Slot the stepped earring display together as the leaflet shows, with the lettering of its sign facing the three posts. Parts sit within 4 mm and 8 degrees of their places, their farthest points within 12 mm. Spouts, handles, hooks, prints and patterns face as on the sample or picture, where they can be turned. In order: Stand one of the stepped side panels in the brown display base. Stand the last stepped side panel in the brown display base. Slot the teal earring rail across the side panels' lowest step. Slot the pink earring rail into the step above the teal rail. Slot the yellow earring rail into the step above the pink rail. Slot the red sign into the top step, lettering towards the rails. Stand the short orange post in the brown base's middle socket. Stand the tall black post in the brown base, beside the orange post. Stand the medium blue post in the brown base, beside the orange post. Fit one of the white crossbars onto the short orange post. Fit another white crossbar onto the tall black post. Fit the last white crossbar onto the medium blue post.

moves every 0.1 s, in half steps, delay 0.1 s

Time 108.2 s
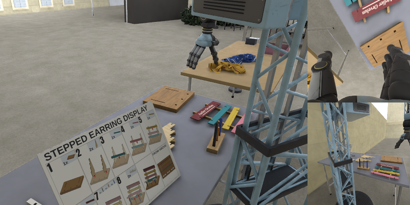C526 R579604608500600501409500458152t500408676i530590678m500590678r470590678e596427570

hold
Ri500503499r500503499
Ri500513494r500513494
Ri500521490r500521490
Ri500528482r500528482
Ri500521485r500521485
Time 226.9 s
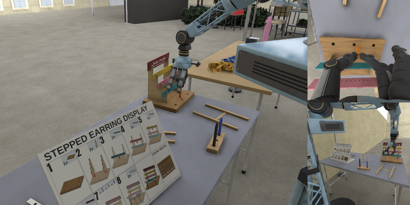C526 R544632587497600495451494413002t500485675i530601673m500511677r470609669e617496528

R510502506
R508502506502500498500
R508502504
R506504504
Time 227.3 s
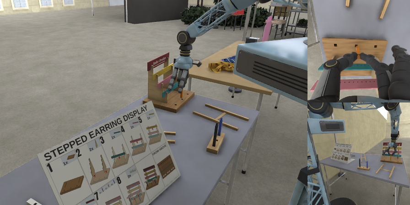C526 R546632589498600495451495413002t500485675i530601673m500511677r470609669e617496528

R508506504
R504508504
R500510502
R498510502
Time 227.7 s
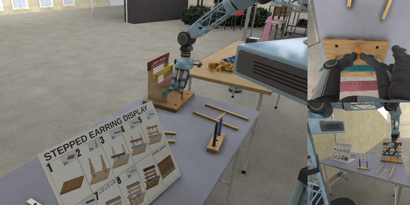C526 R547634589498600495451495413002t500485675i530601673m500511677r470609669e617498528

R500510502
R502510500
R500510498
R500514498
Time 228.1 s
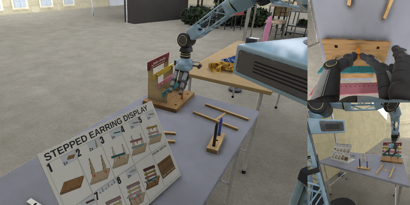C526 R547636590498600495451495413002t500485675i530601673m500511677r470609669e616499528

R500516498i500499500m500477489
R502518498t500513495i500500499m500482492r500502498
R502518498t500509496i500503498m500488495r500503497
R502520498t500505498i500507496m500494498r500505496
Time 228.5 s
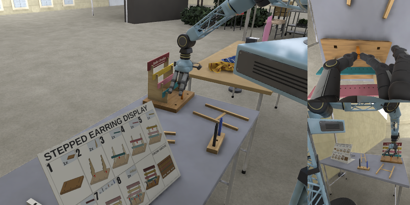C526 R547638590498600495451495413003t500485675i530601673m500511677r470608670e616501528

R502520498t500504499i500510495m500495499r500509493
R502520498i500510494r500511492
R502518498i500508495m500494498r500510492
R500518498i500506496r500509493
